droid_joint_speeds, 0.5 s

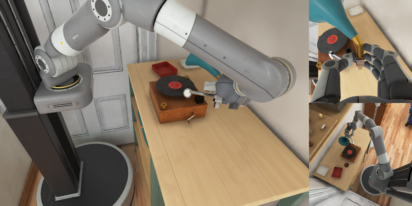R joints 42 49 3 63 2 116 -61, 637 -250 165, 17 74 -65, 93 -34 -15, 18, tips 0 -22 175, 30 14 177, 0 20 177, -30 21 177. Torso joints 697. Base. Camera 282 -742 550, 17 77 -62, 98 -21 1

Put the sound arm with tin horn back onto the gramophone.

[0.19, 0.16, 0.39, 0.09, -0.29, 0.55, -0.59, 0.98, 0.000, 0.000, 0.000, 0.000, 0.000, 0.000, 0.000, 0.000, 0.000, 0.000, 0.000, 0.000, 0.000, 0.000, 0.000, 0.000]
